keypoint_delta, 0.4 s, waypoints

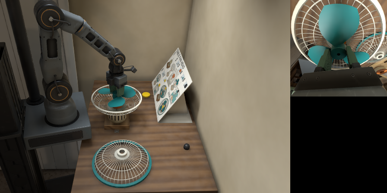R -107 703 1067, 0 100 0, 73 0 -68, 42. Base. Camera 901, 3 56 83, 100 -5 0

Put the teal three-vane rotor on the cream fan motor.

R500509500505500496495500504
